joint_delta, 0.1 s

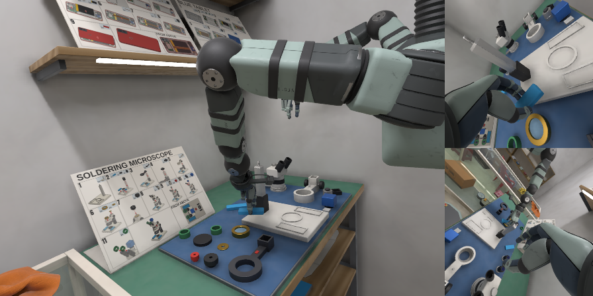R joints 156 35 10 97 -2 -60 -89, 470 -235 345, 0 0 -100, 9 100 0, 27, tips 13 12 104, 13 66 105, 5 36 62, -8 34 55. L joints 112 24 30 104 1 1 -76, 484 75 83, 1 0 -100, -47 88 0, 23, tips 13 -21 104, 20 -57 105, 5 -57 105, -9 -35 47. Torso joints 778. Base. Camera 41 677 420, 65 -74 -18, -76 -65 -11

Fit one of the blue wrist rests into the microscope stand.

R500500500500500500500501t500500500m500500500r500500500 L515497487551479483438485t502478493i499511497m499511496r500500500 B500500500
